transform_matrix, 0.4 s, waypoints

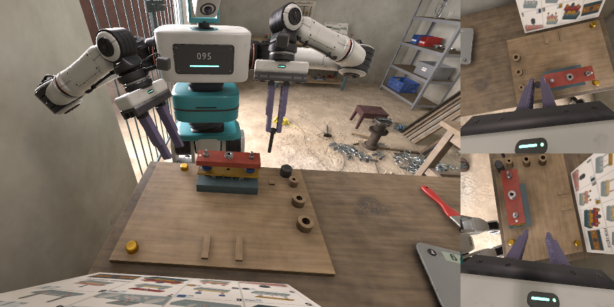R 453 -85 1061, 17 34 -92, 91 -42 1, 47. L 432 188 1108, 38 -6 -92, -18 -98 -1, 17. Base. Camera 920 21 1390, -80 8 -60, 8 100 3
right matrix: 0.386 0.907 0.167 0.453 0.840 -0.421 0.343 -0.085 0.382 0.008 -0.924 1.061; gripper: 0.047
left matrix: 0.907 -0.180 0.380 0.432 -0.169 -0.984 -0.063 0.188 0.386 -0.007 -0.923 1.108; gripper: 0.017
base: 0.000 0.000 0.000

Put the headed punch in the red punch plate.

right matrix: 0.462 0.866 0.191 0.464 0.807 -0.500 0.316 -0.130 0.369 0.008 -0.929 1.066
left matrix: 0.907 -0.182 0.381 0.422 -0.169 -0.983 -0.069 0.093 0.387 -0.002 -0.922 1.124; gripper: 0.008
